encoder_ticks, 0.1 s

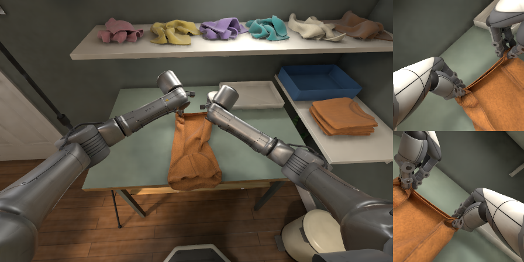R joints 41 24 -44 87 12 -66 49, 757 -113 857, 15 2 -99, 98 9 15, 0, tips 16 39 135, 25 55 136, 7 54 137, -11 52 132. L joints 56 20 -56 75 33 -73 53, 759 37 860, -11 1 -99, -99 12 11, 0, tips 17 -39 136, 25 -53 135, 7 -54 137, -12 -51 131. Torso joints 748. Base. Camera 134 -5 1442, 64 -4 -76, -6 -100 0
2509,2322,1548,3038,2186,1294,2610,0,16,39,135,25,55,136,7,54,137,-11,52,132,2689,2278,1416,2901,2423,1219,2648,0,17,-39,136,25,-53,135,7,-54,137,-12,-51,131,748,0,0,2048

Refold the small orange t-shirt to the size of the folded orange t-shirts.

2519,2310,1543,2985,2192,1324,2601,0,18,57,129,23,47,133,6,47,133,-11,52,132,2697,2256,1410,2834,2431,1256,2627,0,20,-59,129,23,-46,133,6,-48,134,-12,-52,131,748,0,0,2048
